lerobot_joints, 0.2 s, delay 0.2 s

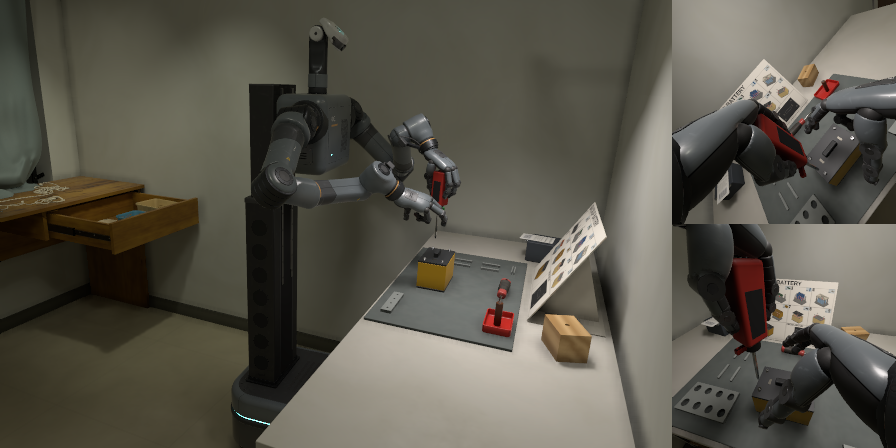R joints 9 66 -52 141 -2 -50 107, 441 -74 213, 15 57 -81, 99 -15 8, 96, tips 17 -13 122, 29 106 123, 6 107 124, -13 40 66. L joints 37 27 -48 130 22 -98 49, 472 -18 287, 2 0 -100, -92 39 -2, 36, tips 13 -21 123, 26 -72 125, 6 -74 125, -14 -67 121. Torso joints 690. Base. Camera 654 -1564 613, -31 91 -28, 94 33 3
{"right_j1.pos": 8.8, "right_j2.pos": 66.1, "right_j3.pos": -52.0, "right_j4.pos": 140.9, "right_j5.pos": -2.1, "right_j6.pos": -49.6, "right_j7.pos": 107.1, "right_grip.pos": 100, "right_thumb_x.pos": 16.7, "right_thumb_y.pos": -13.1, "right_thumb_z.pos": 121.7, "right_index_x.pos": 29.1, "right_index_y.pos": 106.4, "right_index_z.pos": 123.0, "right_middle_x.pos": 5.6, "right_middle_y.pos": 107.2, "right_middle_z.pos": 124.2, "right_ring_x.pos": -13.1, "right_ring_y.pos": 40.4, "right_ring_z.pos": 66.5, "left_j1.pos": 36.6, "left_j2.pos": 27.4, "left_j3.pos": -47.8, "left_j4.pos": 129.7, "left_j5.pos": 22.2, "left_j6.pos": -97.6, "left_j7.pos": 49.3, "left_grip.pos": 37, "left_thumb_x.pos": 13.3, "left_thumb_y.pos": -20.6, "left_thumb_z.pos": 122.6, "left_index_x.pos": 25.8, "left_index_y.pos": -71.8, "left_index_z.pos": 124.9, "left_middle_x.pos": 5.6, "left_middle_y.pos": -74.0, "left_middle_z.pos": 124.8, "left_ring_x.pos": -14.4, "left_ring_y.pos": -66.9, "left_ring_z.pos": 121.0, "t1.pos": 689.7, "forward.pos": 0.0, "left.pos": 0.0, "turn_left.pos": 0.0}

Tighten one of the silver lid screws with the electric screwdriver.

{"right_j1.pos": 13.3, "right_j2.pos": 57.5, "right_j3.pos": -63.5, "right_j4.pos": 138.9, "right_j5.pos": -14.2, "right_j6.pos": -68.2, "right_j7.pos": 99.3, "right_grip.pos": 100, "right_thumb_x.pos": 16.9, "right_thumb_y.pos": -12.5, "right_thumb_z.pos": 121.6, "right_index_x.pos": 29.4, "right_index_y.pos": 106.4, "right_index_z.pos": 123.0, "right_middle_x.pos": 5.6, "right_middle_y.pos": 106.9, "right_middle_z.pos": 123.9, "right_ring_x.pos": -13.2, "right_ring_y.pos": 40.4, "right_ring_z.pos": 66.6, "left_j1.pos": 36.7, "left_j2.pos": 27.4, "left_j3.pos": -47.7, "left_j4.pos": 129.8, "left_j5.pos": 22.3, "left_j6.pos": -97.8, "left_j7.pos": 49.3, "left_grip.pos": 22, "left_thumb_x.pos": 19.5, "left_thumb_y.pos": -52.7, "left_thumb_z.pos": 112.5, "left_index_x.pos": 23.9, "left_index_y.pos": -52.5, "left_index_z.pos": 119.6, "left_middle_x.pos": 5.6, "left_middle_y.pos": -61.1, "left_middle_z.pos": 120.8, "left_ring_x.pos": -14.6, "left_ring_y.pos": -66.8, "left_ring_z.pos": 121.0, "t1.pos": 689.9, "forward.pos": 0.0, "left.pos": 0.0, "turn_left.pos": 0.0}
